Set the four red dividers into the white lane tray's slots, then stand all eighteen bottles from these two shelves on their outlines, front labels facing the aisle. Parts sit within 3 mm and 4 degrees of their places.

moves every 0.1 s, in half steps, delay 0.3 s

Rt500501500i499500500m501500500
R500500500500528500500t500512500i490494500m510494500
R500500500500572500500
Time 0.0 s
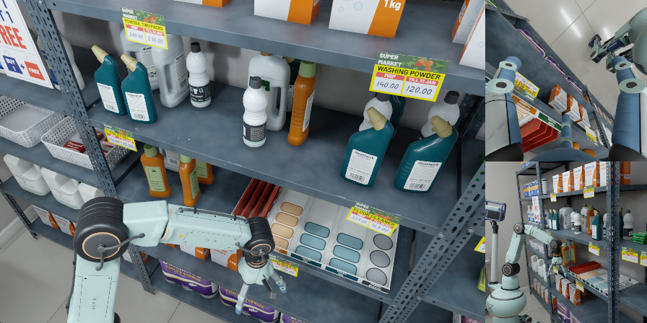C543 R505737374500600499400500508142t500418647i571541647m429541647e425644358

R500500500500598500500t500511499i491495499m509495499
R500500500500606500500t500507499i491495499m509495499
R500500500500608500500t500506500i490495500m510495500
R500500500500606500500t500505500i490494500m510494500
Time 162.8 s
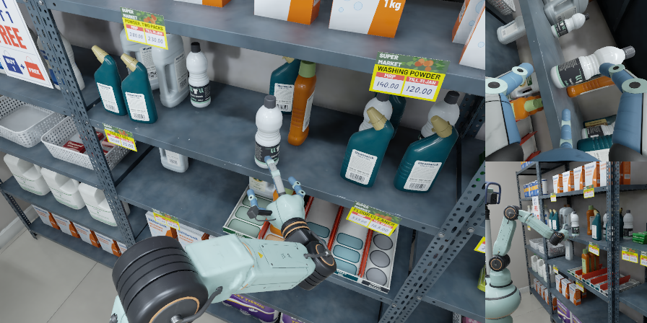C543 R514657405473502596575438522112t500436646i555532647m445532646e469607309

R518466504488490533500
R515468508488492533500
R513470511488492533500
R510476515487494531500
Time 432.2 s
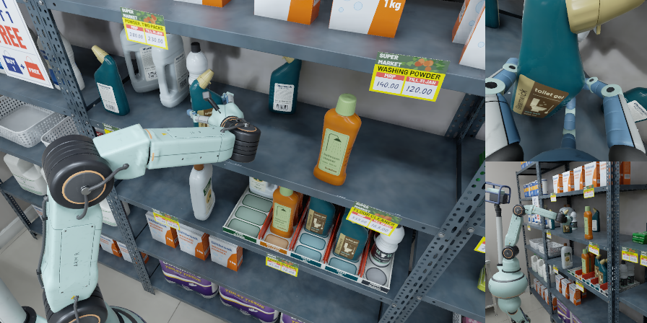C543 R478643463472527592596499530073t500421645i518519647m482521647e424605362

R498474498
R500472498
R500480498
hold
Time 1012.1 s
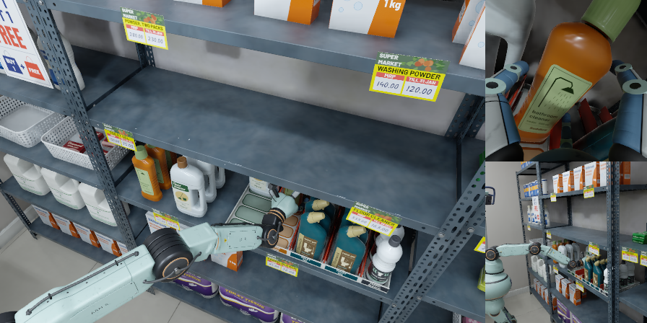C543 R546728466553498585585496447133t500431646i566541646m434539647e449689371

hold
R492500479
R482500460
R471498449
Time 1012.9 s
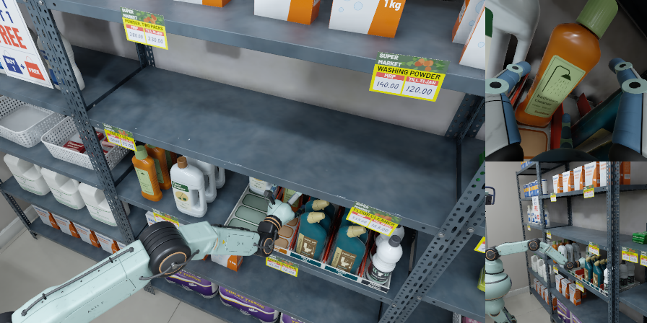C543 R541728458553498585585497447133t500433647i567539646m432539646e449679369

R400498473
R404500479500498500500
R409500482
R413500484
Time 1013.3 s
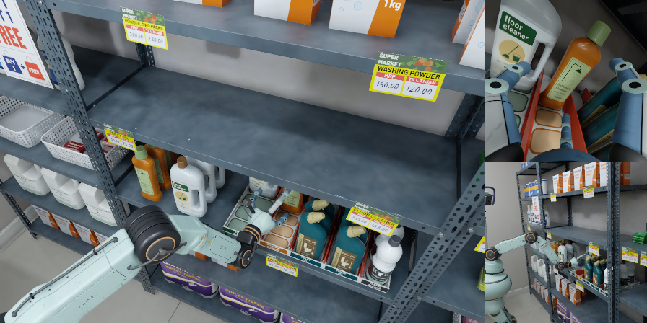C543 R522728449553498585585497447133t500433647i567539646m432539646e445663368

R413500486500498500500
R407502484
R399502483
R397502485500498500500
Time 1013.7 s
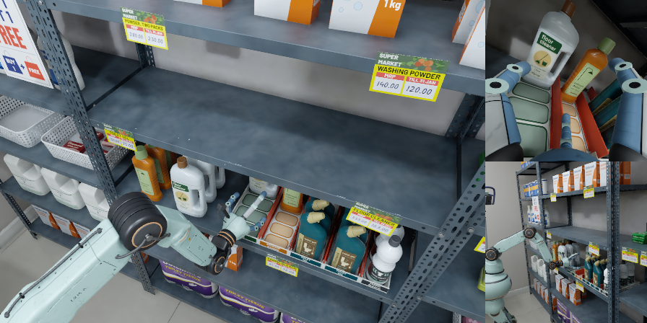C543 R502728445552498585585497448133t500433647i567539646m432539646e438653370

R397502487502498502500
R400502493
R401504501
R400502509
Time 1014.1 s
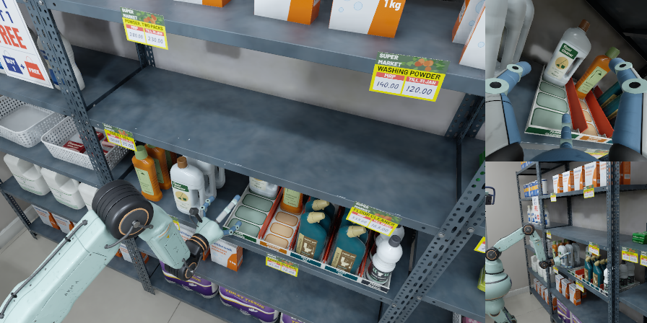C543 R480729441552498586586498448133t500433647i567539646m432539646e431647374

R398502513500500500500
R398504517
R397504521500502502500
R395504523
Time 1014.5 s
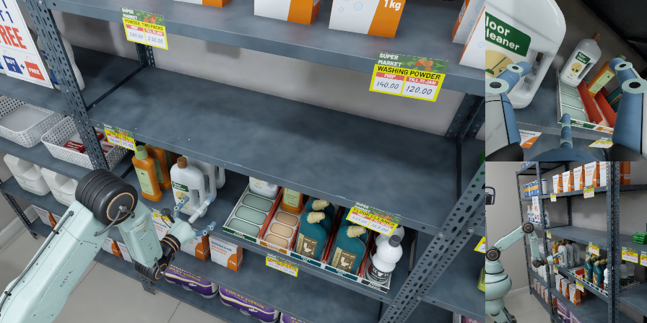C543 R458729442552498586586499448133t500433647i567539646m432539646e421645381

R397502523
R399502523
R399504523500502500500
R399504525
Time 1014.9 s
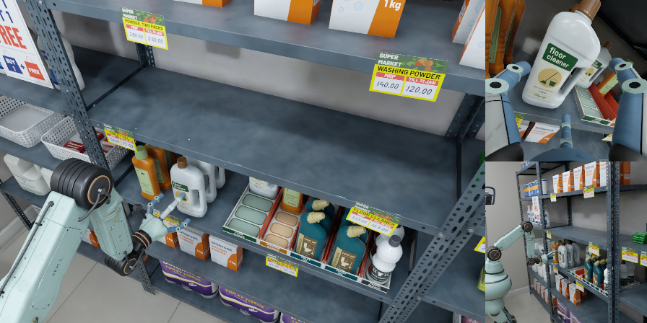C543 R435730446552499585585500448133t500433647i567539646m432539646e404644390

R398502529
R406502534502502500500
R420502535502502502500
R442500536500500504500
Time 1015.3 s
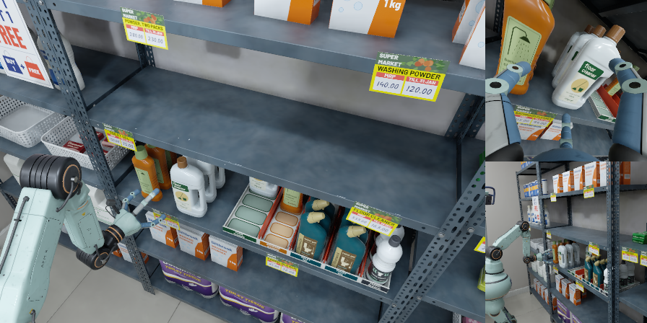C543 R413731452553499585585500447133t500433647i567539646m432539646e384645396

R466500533499500506500
R488500519
R497500506
hold
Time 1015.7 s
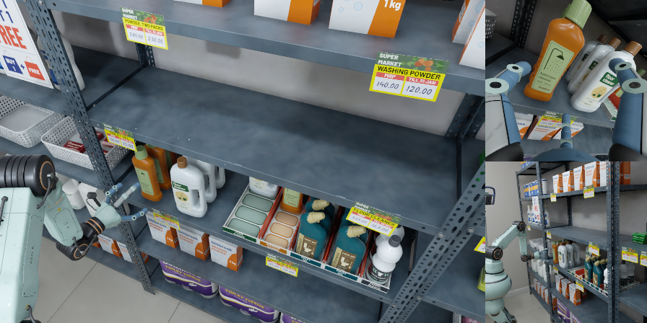C543 R397731460554500584584502446133t500433647i567539646m432539646e368646398

hold
Rt500495500i496497500m505497500
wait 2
Ri499499500
hold
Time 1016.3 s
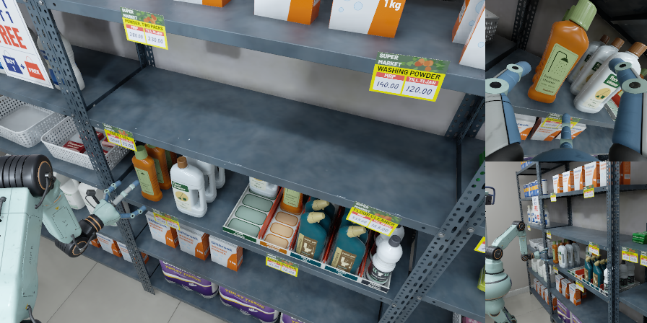C543 R396731461554500584584503446132t500432647i567539647m433539647e367645397

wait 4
R512500521
R523498543502500500500
R532498554
R534498558
R532498554
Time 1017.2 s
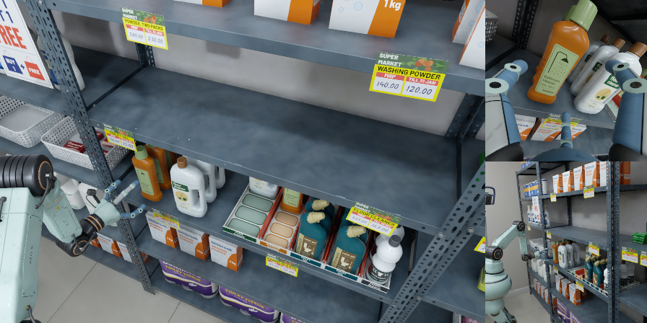C543 R397731462554500584584503446129t500428647i563536647m437536646e367646398

R529498547
R526498541
R520498534
R512500519
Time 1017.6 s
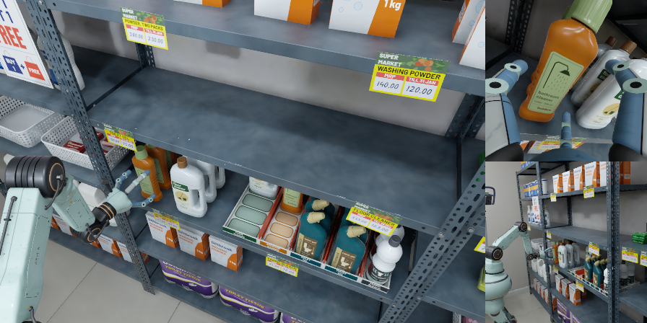C543 R404730475554499584584503446129t500428647i563536647m437536646e373648399

hold
hold
R500500500
hold
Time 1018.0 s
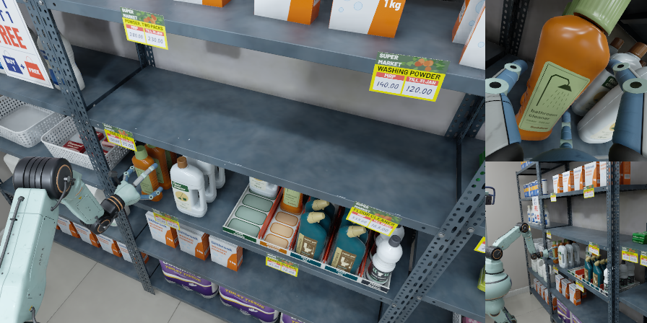C543 R409730483554499584584503446129t500428647i563536647m437536646e376650400

Rt500515502i487493502m514492502
Rt500516502i485491502m515491502
Rt500515501i486492501m514492501
Rt500511499i490494499m510494499
Rt500513500i489494499m510493499
Rt500515499i488491498m512491498
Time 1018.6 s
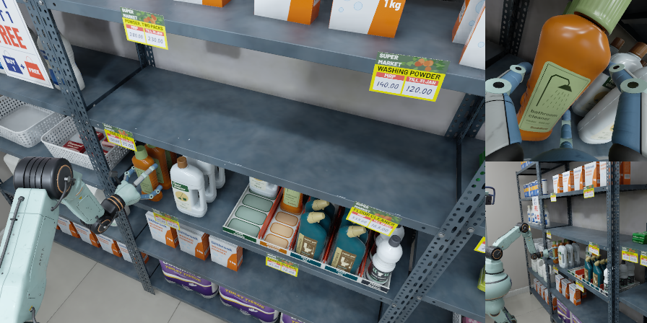C543 R409730483554499584584503446108t500438648i555531648m447531648e376650400

Rt500520498i486489498m513488498
Rt500525498i486485498m514486498
Rt500529497i485482498m514482498
Rt500533496i486479497m514480497
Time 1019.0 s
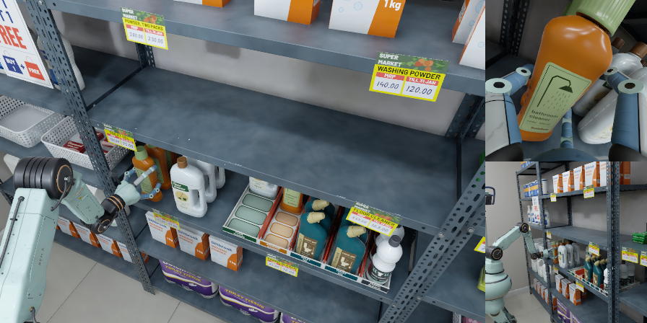C543 R409730483554499584584503446096t500441648i546529647m454529647e376650400

hold
hold
R500498498t500511499i498495500m503495500
R500496498t500518497i497491499m504492499
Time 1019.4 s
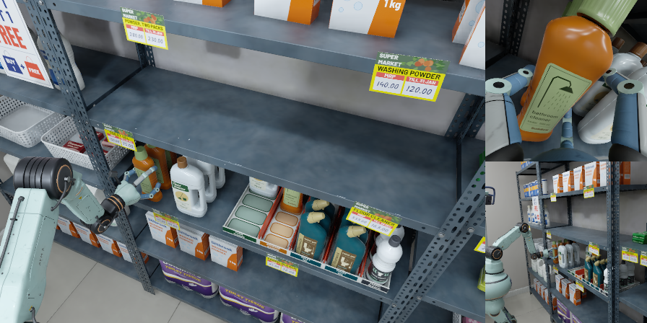C543 R409730483554499584584503446092t500443647i544528647m456528647e376650400

R498492500t500523496i496488499m506488499
R498488500t500528496i494483498m509483498
R498482500500500498500t500534494i493478497m512479497
R498480500i490476497m512476497
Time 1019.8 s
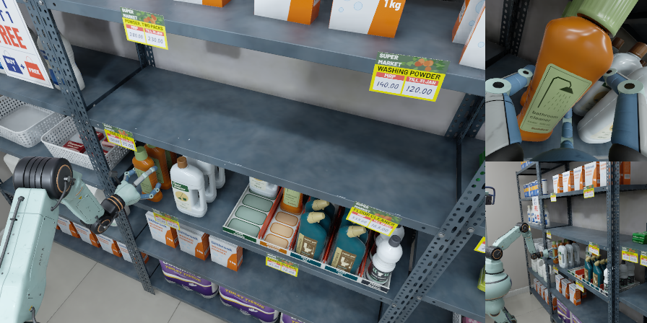C543 R409730482554500584584503446093t500442647i544529647m455529647e376649400

R498484500
R500492500502500500500
R500496500
hold
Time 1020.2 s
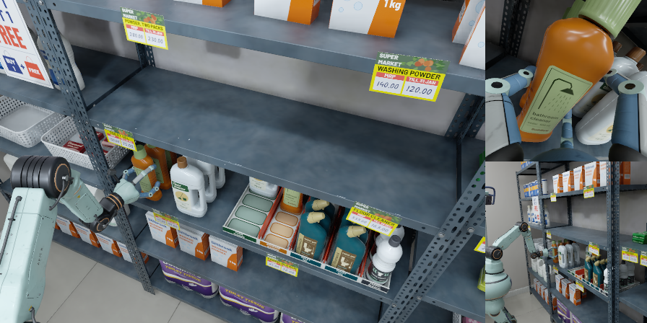C543 R409727482554499584584502446091t500444646i543529646m455528646e376647398

hold
hold
R512494479
R525490456
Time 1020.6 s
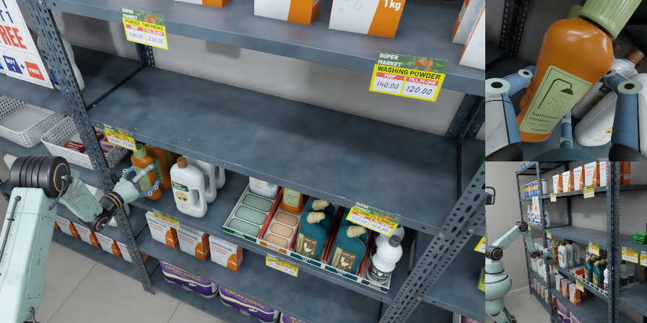C543 R409726483554499584584502446091t500444646i542529646m454527646e376647398

R539488438
R550486425
R557486420500498500500
R561486422
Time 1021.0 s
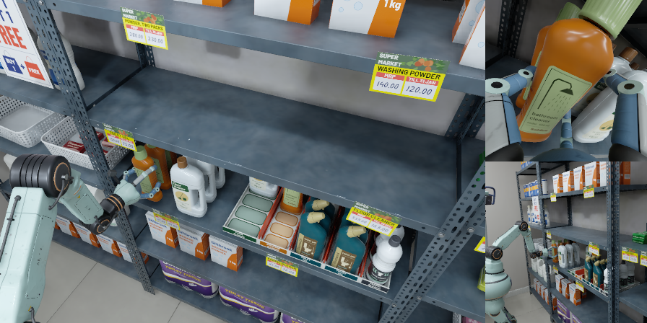C543 R411726478554499584584502446091t500444646i542529646m454527646e378645397

R566488431
R573488438
R582486447
R588486451500500500500
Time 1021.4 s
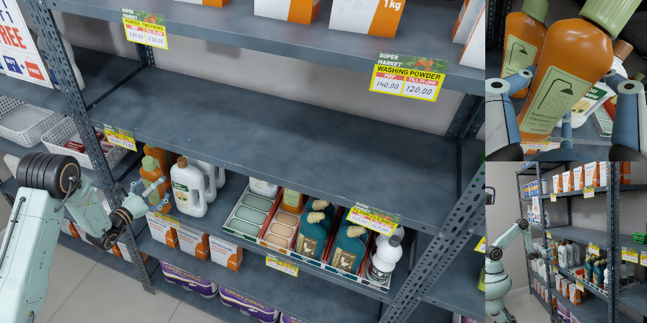C543 R423723461553499585585502447091t500444646i542529646m454527646e388639392

R593486458
R597484462
R598484470
R597486476
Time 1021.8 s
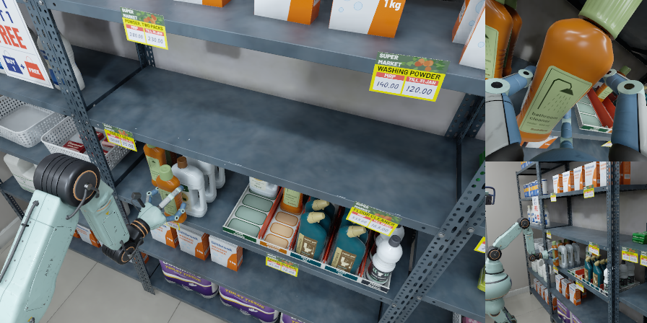C543 R440721449553499585585502447091t500444646i542529646m454527646e402636385

R599486481500500498500
R600484485
R604484489
R603484493
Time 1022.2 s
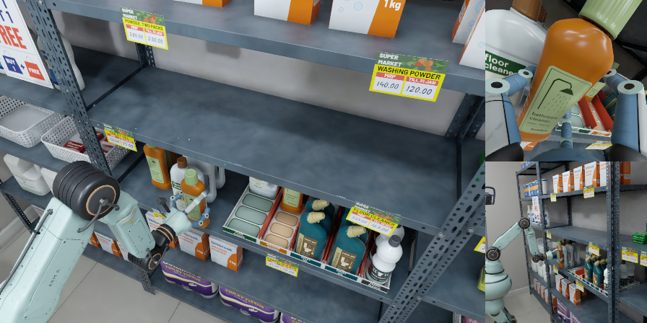C543 R462718442553499585585502447091t500444646i542529646m454527646e416634375

R603484493
R601484493500502500500
R595486494
R589488496
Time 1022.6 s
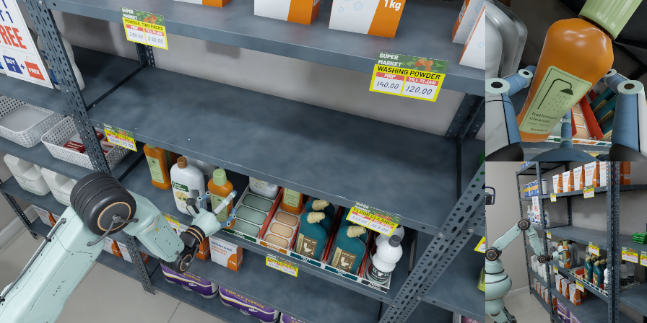C543 R485715439553498585585500447091t500444646i542529646m454527646e426636367

R583490497
R579494499
R577498498
R572504500500502500500
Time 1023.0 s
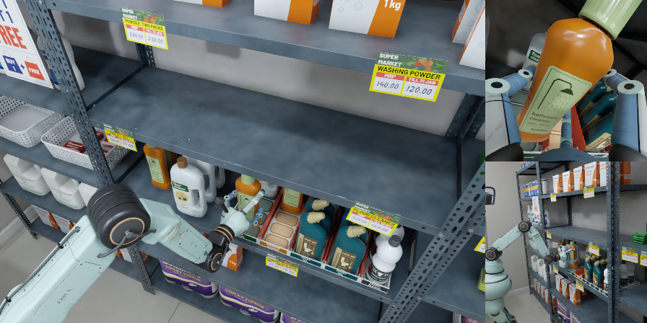C543 R507712438553498585585500447091t500444646i542529646m454527646e434639362

R564512501
R554520504
R542526517
R533530532
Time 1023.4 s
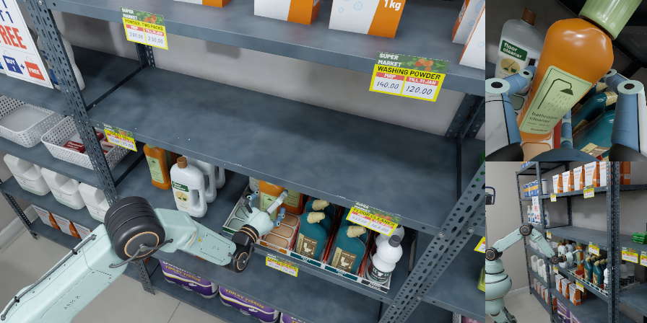C543 R524712437554499584584499446091t500444646i542529646m454527646e441647360

R525532547
R522534557
R519528550
R512518538
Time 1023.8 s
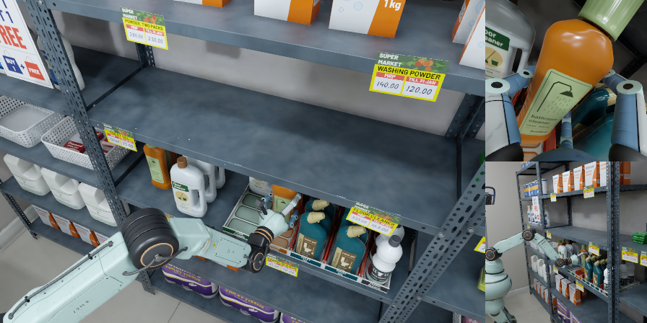C543 R535718440554499584584499446088t500445646i540528646m456527647e447657361

R504508521
hold
hold
hold
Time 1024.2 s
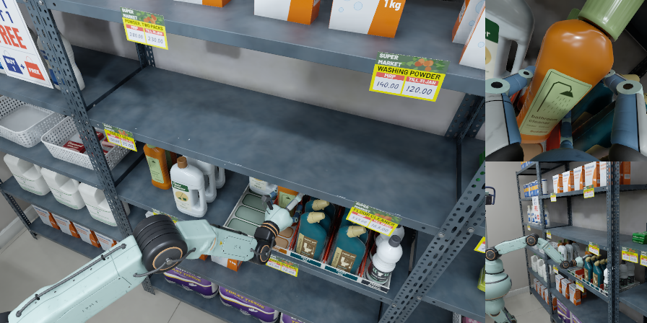C543 R540724451554499584584499446088t500445646i540528646m456527647e448669366

hold
hold
hold
R501500506500502502500
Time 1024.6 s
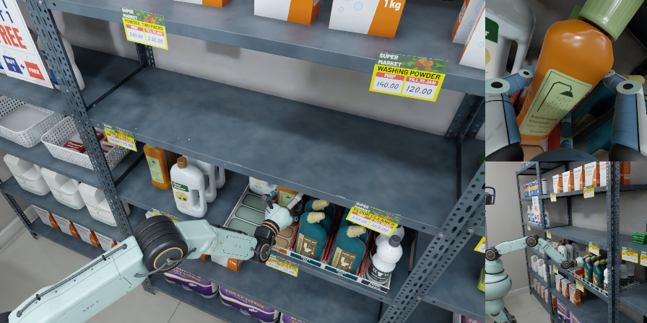C543 R540725451554498584584499446088t500445646i540528646m456527647e448670366

R505504513
R504508515500502500500
R503510510
R501504506500502500500
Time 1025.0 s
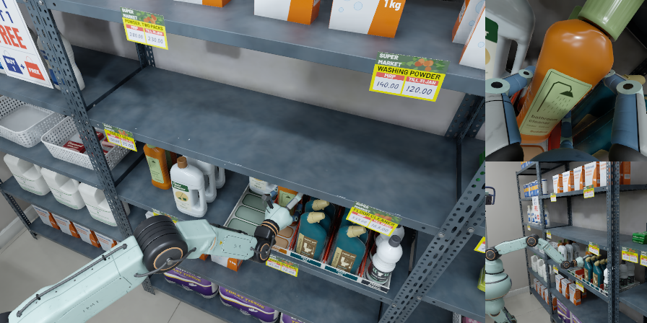C543 R540725452555499584584500445088t500445646i540528646m456527647e448670367

hold
hold
hold
hold
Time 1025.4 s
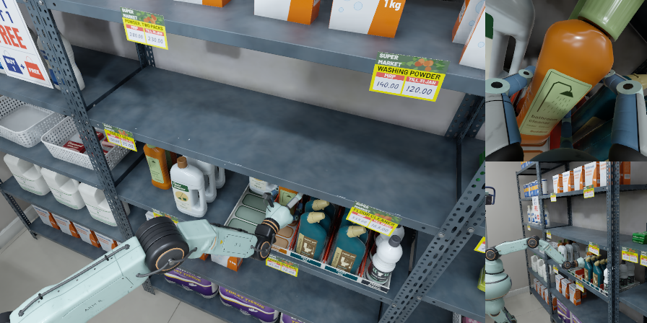C543 R541727454556499583583499444088t500445646i540528646m456527647e448673368

hold
hold
R500500498500498500500
R500502498
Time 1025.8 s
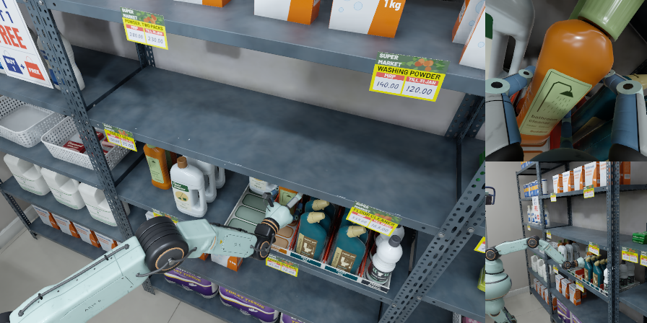C543 R541727454556499583583499444088t500445646i540528646m456527647e448673368

R500502498
R498502500
hold
hold
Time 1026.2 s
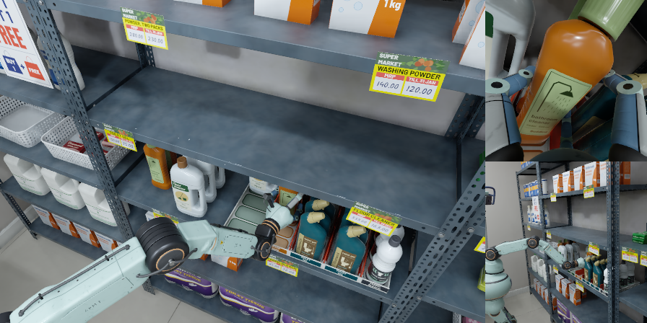C543 R541728454555499583583499445088t500445646i540528646m456527647e449674368

hold
Rt500485499i514508500m487507500
Rt500481498i519511498m482510498
Rt500477496i520511498m480512497
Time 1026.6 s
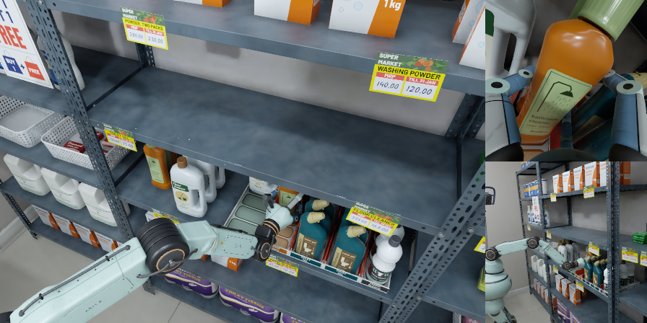C543 R541728454555499583583499445088t500445646i540528646m456527647e449674368

R500504500498500500500t500484497i520512495m483510496
R500504500t500497501i511505499m493504500
Rt500506503i505500501
Rt500509503i500496503m502498502
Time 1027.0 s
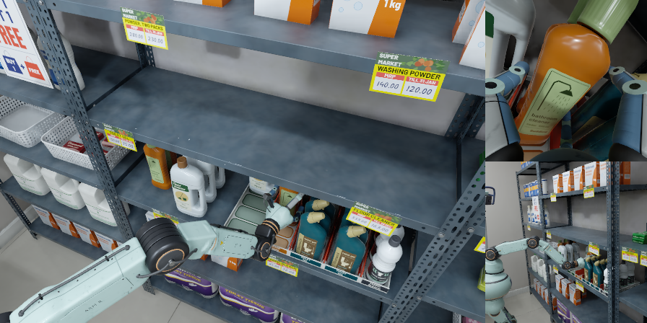C543 R541728454555499583583499445122t500427644i556537646m441535646e449674368

Rt500507502
Ri498497501
hold
hold
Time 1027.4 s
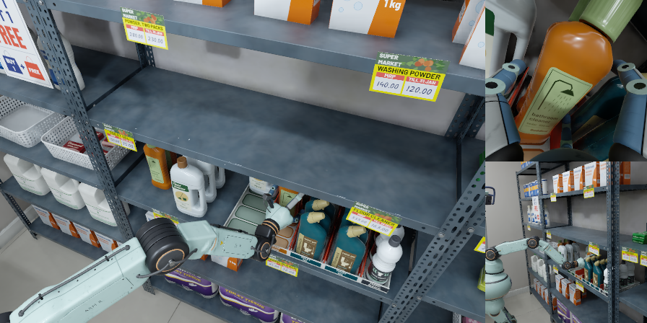C543 R541728454555499583583499445135t500427646i566540645m434539646e449674368

hold
hold
hold
hold
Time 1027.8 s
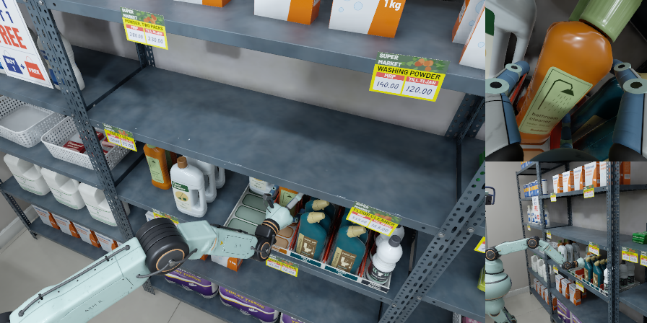C543 R541728454555499583583499445130t500431647i564538646m435538646e449674368

hold
R492500479
R480500458
R468498446
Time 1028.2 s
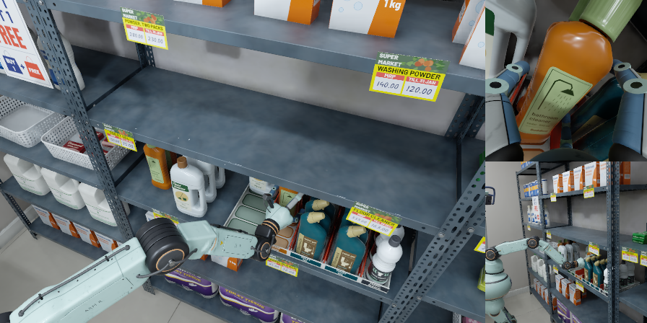C543 R541728454555499583583499445130t500431647i564537646m435538646e449674368

R454500447
R430500456500498500500
R409500468
R399500483502498500500
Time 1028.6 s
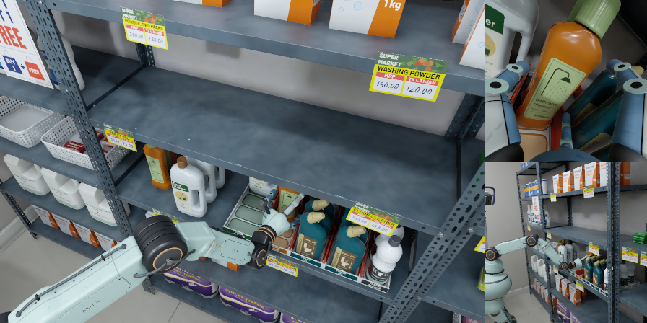C543 R537728447555499583583499445130t500431647i564537646m435538646e448667365

R396500491
R404500496500498500500
R414500499
R407502502500496500500
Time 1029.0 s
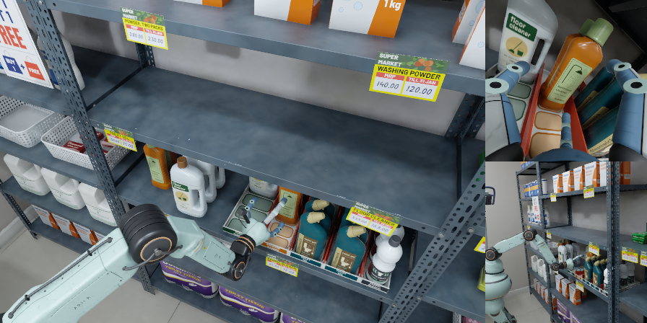C543 R518728439554499584584499446130t500431647i564537646m435538646e443656365

R399502501
R395500501
R395500503502498500500
R395502507502498502500
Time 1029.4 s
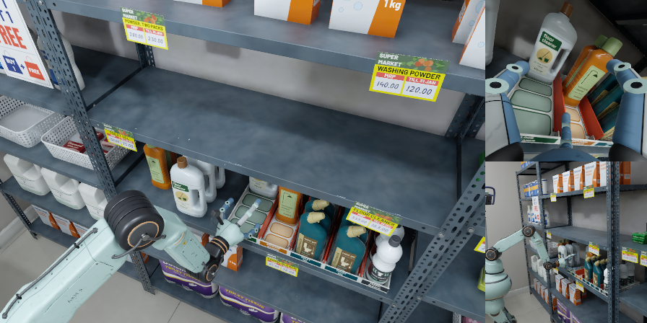C543 R497729439553499585585500447130t500431647i564537646m435538646e436649369

R400502511
R401502519500498500500
R401504525
R402502534
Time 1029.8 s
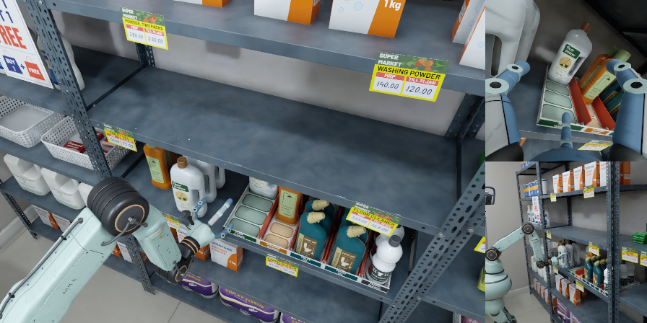C543 R474729439552499585585501448130t500431647i564537646m435538646e427645375

R403502542
R402502546502502500500
R404502546
R404502548500502502500
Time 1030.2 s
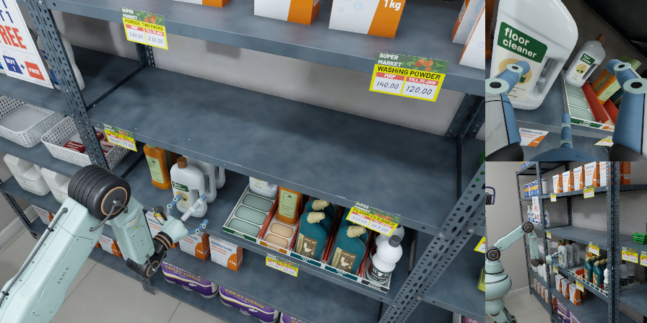C543 R452729445552499586586501448130t500431647i564537646m435538646e414644385

R406502550
R406502550
R408502552500502500500
R413502559
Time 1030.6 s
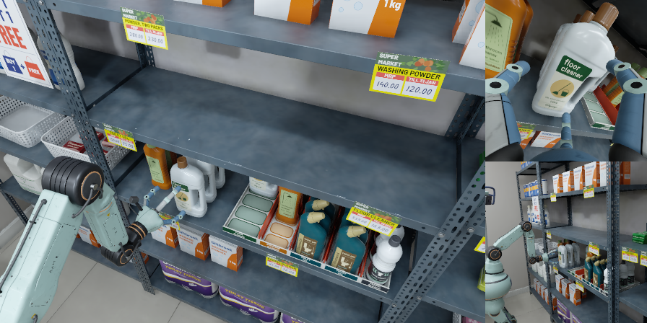C543 R431730455553499585585502447130t500431647i564537646m435538646e396644393

R425502560
R450500553500500502500
R475500542
R489500523500500502500
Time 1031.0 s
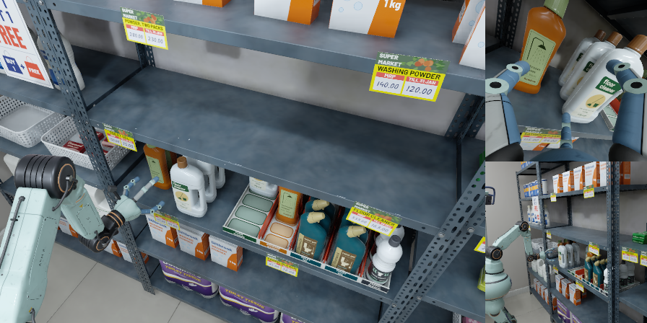C543 R413730466554499584584502446130t500431647i564537646m435538646e378646398

hold
hold
R502500500
Rt500496499i499499500m502499500
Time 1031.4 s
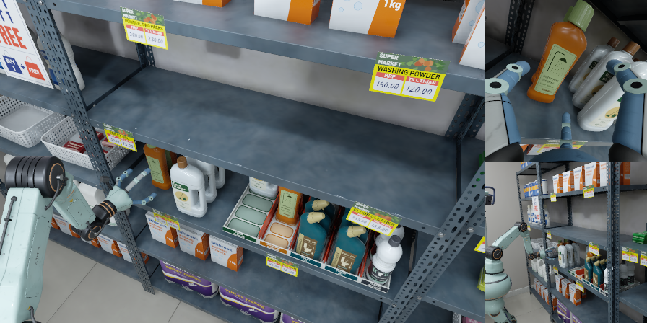C543 R404730476555500584584503446130t500431647i564537646m435538646e372648399

hold
Rt500497500
hold
hold
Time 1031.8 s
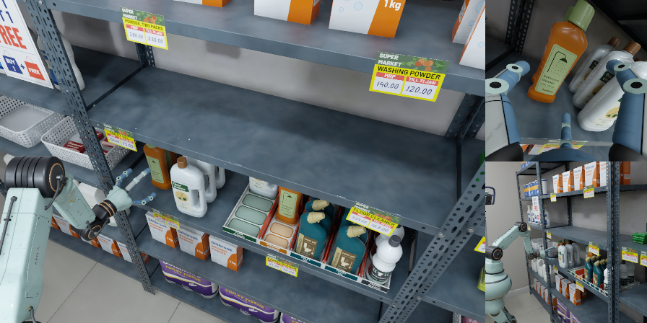C543 R403730477554500584584503446130t500430647i564537646m435537646e372648399

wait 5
R508500515
R517500532
R523500545
R527500551
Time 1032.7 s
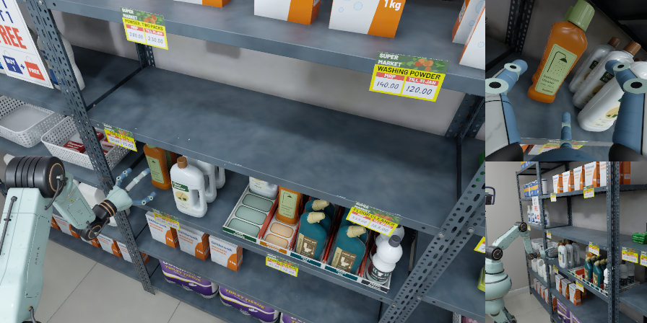C543 R404730477554500584584503446130t500427647i563537646m437536646e372648399

R527498549
R525498545
R524500541
R524500537
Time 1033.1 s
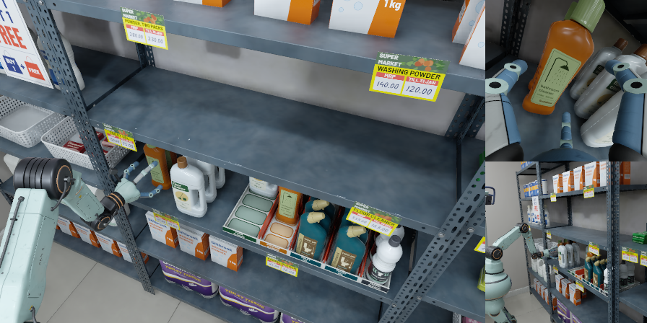C543 R409730487555500584584503445130t500427647i563537646m437536646e375651400

R521498530
R515500524
R509500513
R504500504
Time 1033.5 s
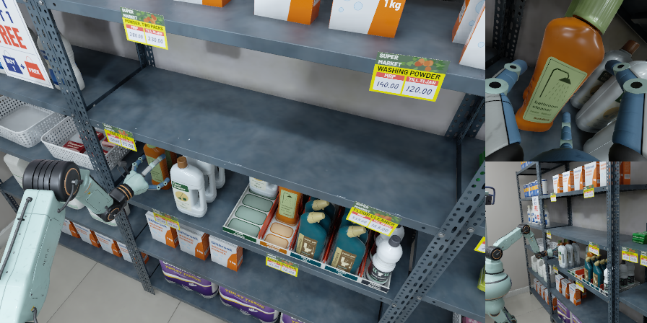C543 R415730496555500584584503445130t500427647i563537646m437536646e379654402

R500500500502500500500
hold
hold
Rt500508500i492495500m509495500
